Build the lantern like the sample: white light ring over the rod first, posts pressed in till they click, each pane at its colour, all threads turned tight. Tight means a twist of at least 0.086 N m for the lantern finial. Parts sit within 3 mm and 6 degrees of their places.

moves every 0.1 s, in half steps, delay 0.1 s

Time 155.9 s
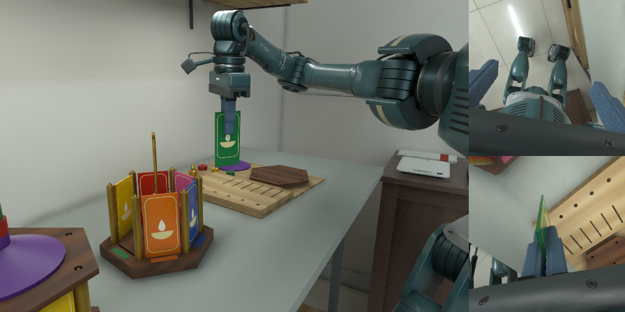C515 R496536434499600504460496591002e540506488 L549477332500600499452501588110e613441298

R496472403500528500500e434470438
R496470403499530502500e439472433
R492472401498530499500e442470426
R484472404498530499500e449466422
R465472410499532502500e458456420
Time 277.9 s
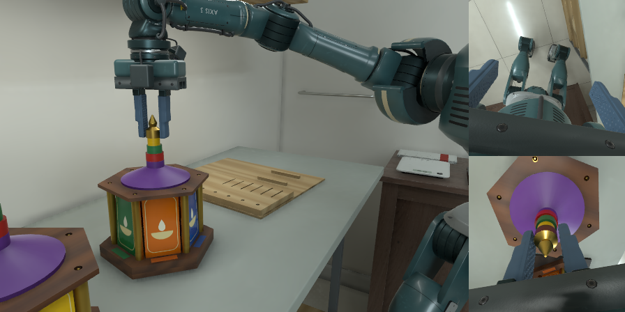C515 R465532400501600501599499485026e522481448 L560477349500600499452501588110e623441316

R501500498500496500496
hold
R501500498500500500496
R501500498500506500500
R501500498500516500505
R501500498500518500500
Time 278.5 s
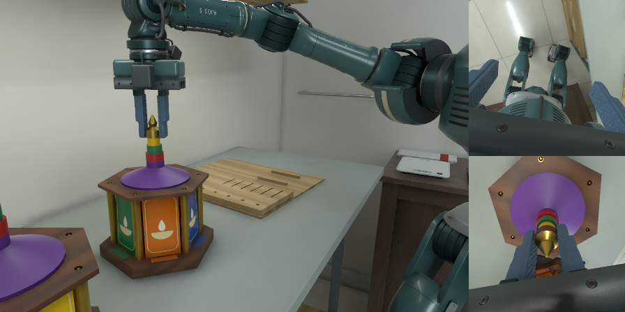C515 R465532400501600501599499489025e522482448 L559477349500600499452501588110e623441316

hold
hold
R502500501500520500500
R502500501500534500500
R502500501500526500505
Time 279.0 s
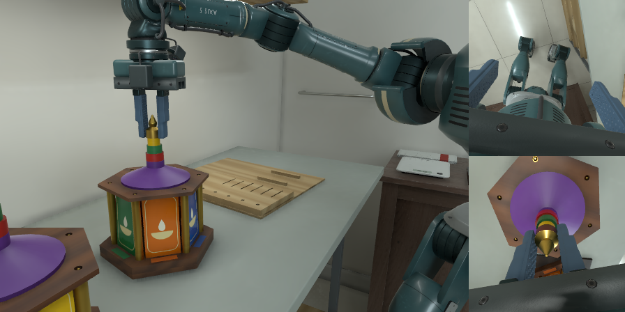C515 R465532400501600501597499477025e522481447 L559477349500600499452501588110e623441316

hold
hold
hold
hold
R502500501500502500515
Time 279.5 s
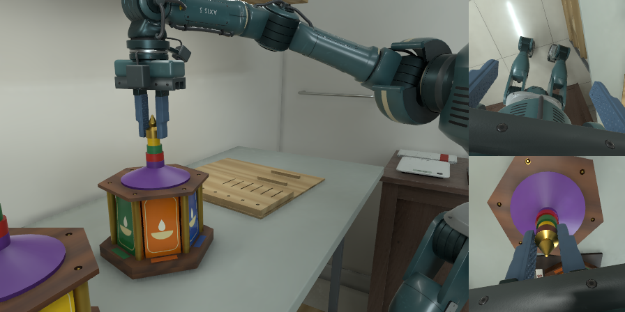C515 R464532400501600501594500467025e522481447 L559477349500600499452501588110e623441316

hold
hold
hold
R500490500
R500472500
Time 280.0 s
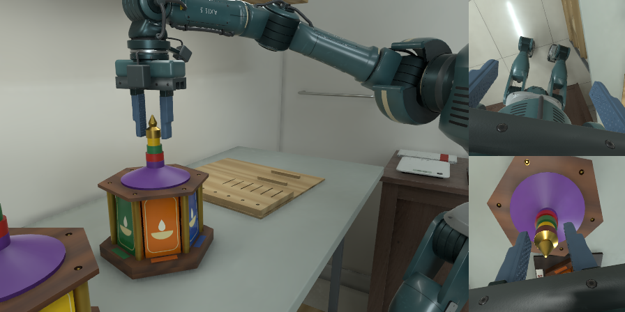C515 R465532400501600501594500466040e522481448 L560477349500600499452501588110e623441316

R504454500e509476491
R512444503
R532448511
R562460519
R578470526499500497540
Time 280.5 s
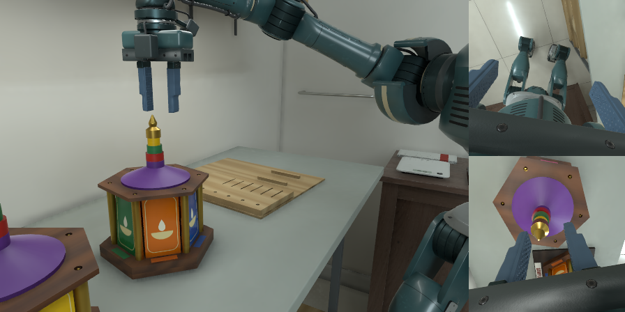C515 R470520401501600501594500466040e525475449 L559477349500600499452501588110e623441315

R583474526499500497540
R572480521501500498540
R552486516500500500538
R531492510
hold
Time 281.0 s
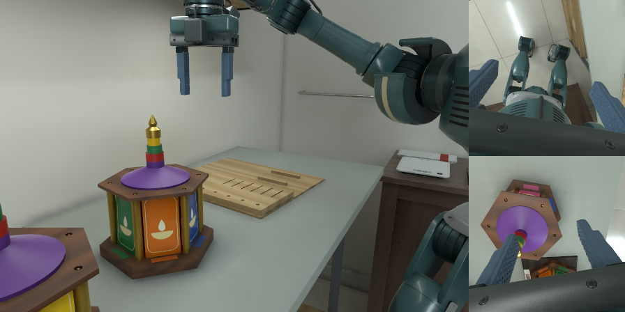C515 R488514407500600501594500466074e532471466 L560477349500600499452501588110e623441315

hold
hold
hold
hold
hold
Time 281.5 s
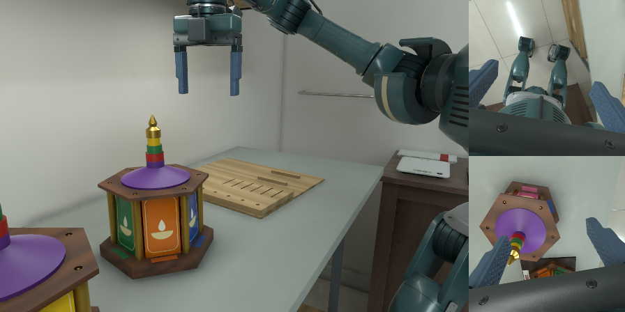C515 R488514408501600501594500466090e532471467 L560477349500600499452501588110e623441315

hold
hold
hold
hold
hold
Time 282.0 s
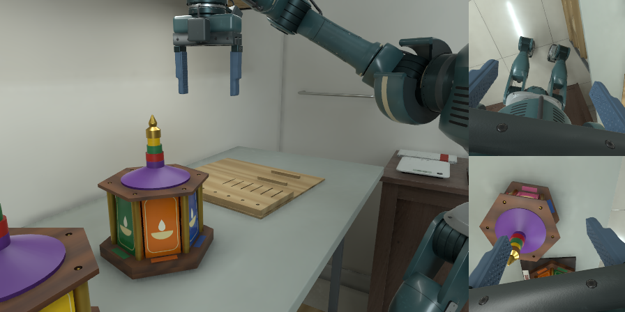C515 R488514408501600501594500466090e532471467 L560477349500600499452501588110e623441315

done
